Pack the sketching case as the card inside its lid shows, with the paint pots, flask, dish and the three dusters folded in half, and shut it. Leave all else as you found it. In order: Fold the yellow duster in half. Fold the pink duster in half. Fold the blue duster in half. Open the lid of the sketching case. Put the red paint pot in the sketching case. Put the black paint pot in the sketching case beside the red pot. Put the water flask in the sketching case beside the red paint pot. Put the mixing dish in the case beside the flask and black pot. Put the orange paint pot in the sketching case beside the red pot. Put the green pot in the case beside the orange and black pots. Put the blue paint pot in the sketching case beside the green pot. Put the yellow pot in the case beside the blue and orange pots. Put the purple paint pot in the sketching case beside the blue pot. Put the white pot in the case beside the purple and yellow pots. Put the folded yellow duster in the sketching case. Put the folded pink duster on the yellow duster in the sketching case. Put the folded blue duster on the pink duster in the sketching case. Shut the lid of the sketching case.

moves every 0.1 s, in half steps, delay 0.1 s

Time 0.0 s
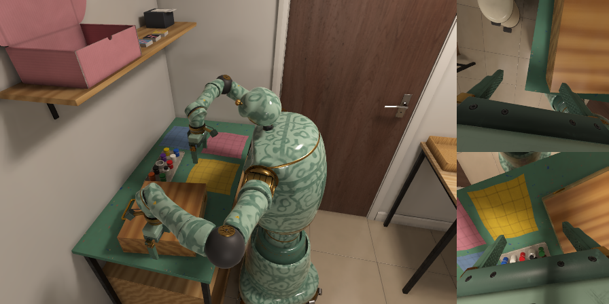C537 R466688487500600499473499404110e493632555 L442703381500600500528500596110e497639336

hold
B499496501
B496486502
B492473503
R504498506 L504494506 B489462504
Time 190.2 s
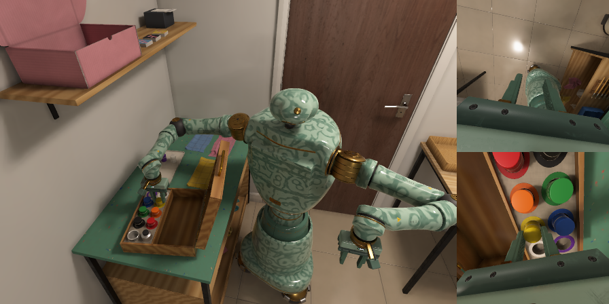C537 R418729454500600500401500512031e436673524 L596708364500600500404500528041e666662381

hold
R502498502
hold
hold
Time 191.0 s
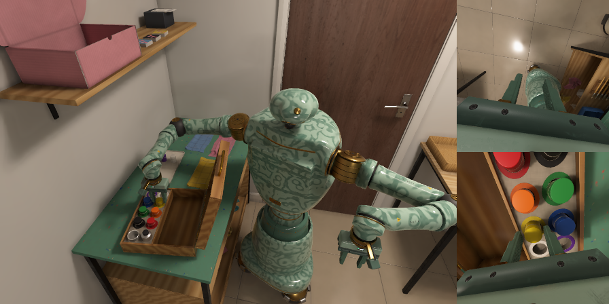C537 R418729454500600500401500512041e436673524 L596708364500600500404500528041e666662381

R500498502
R500496502
R500488500
R500472500
R498460506
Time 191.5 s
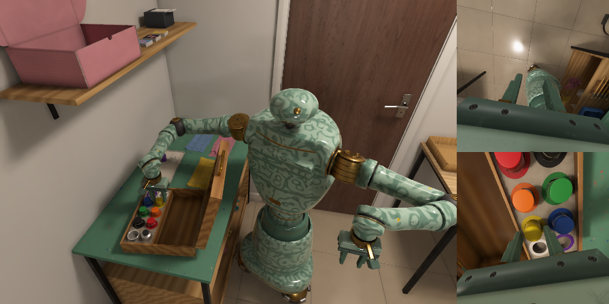C537 R418727454500600500401500512041e436673524 L596708364500600500404500528041e666662381

R496460524
R493468547
R491482567
R488494579
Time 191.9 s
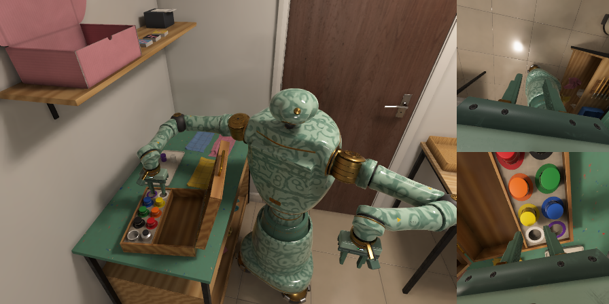C537 R417720461500600500401500512041e437670529 L596708364500600500404500528041e666662381

R486500585
R486502587
R486500585
R486500585
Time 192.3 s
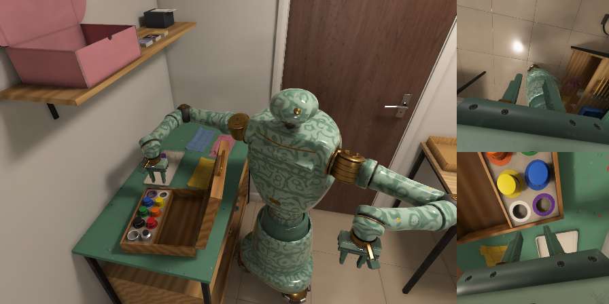C537 R414720479500600500401500512041e443665544 L596708364500600500404500528041e666662381

R486500585
R486502585
R488500585500502500500
R488500585
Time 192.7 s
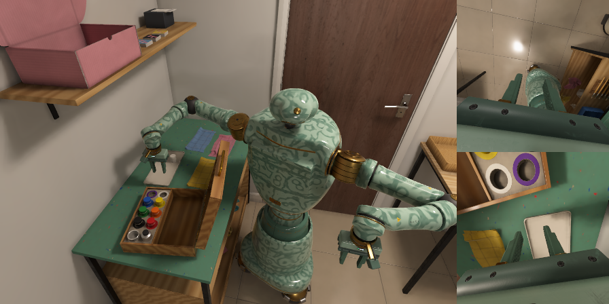C537 R410720497500600500401500512041e451659555 L596708364500600500404500528041e666662381

R486500585
R486500585e534488532
R486500583
R488500585
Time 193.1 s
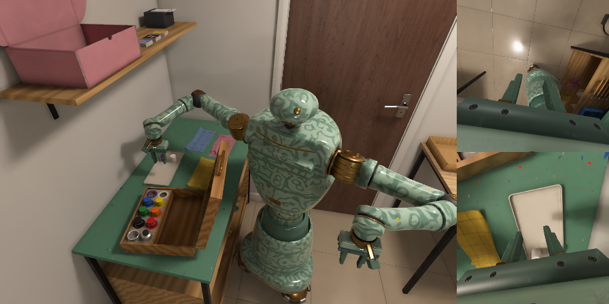C537 R407721516499600500401499512041e459655564 L596708364500600500404500528041e666662381

R488502585502500498500
R488502583
R486500585
R486502583e519498513
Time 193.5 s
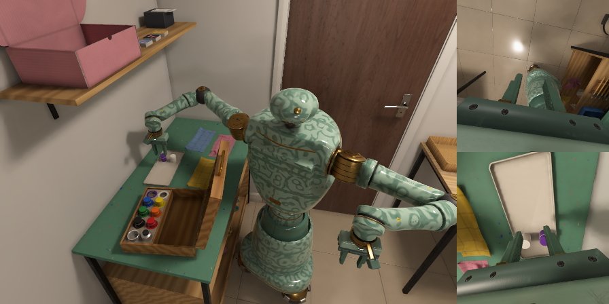C537 R404721534500600500401500512041e465652568 L596708364500600500404500528041e666662381

R489514571
R492526553
R496524530
R499520510
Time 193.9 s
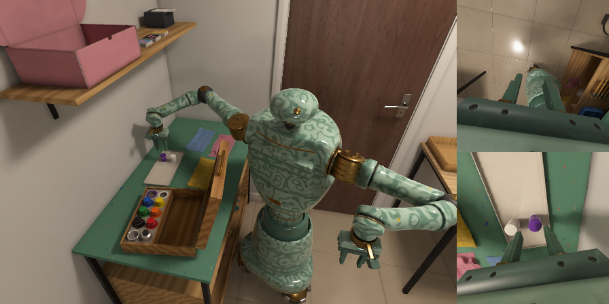C537 R401725548500600500401500512041e468652570 L596708364500600500404500528041e666662381

R500522500
R500526500
R500528502
R500528502
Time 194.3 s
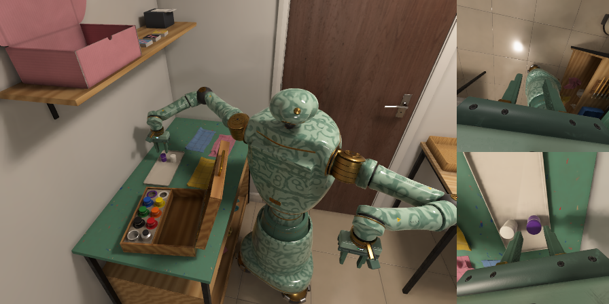C537 R401730548500600500401500512041e467653570 L596708364500600500404500528041e666662381

R500528502
R500526502
R500522502
R500514500
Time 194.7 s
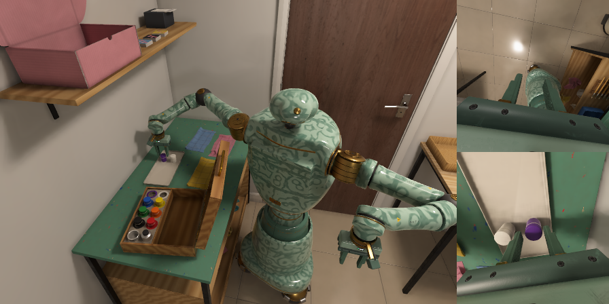C537 R401736548500600500401500513041e466655569 L596708364500600500404500528041e666662381

hold
hold
R500500502500500500460
hold
